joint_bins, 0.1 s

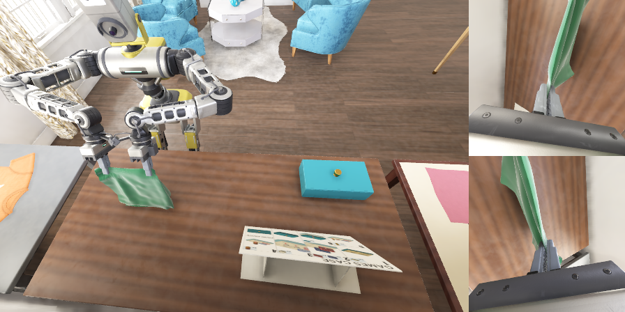R joints 105 20 -103 99 76 -76 -7, 508 -38 1023, 45 -1 -89, 89 -2 45, 3. L joints 89 39 -83 108 66 -86 -22, 510 132 1023, 45 0 -89, -89 1 -45, 4. Torso joints 427. Base. Camera 879 511 1674, -57 -9 -82, -7 100 -6

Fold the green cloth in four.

126 129 123 141 119 129 142 13 122 133 125 142 118 129 139 14 128 128 128 128
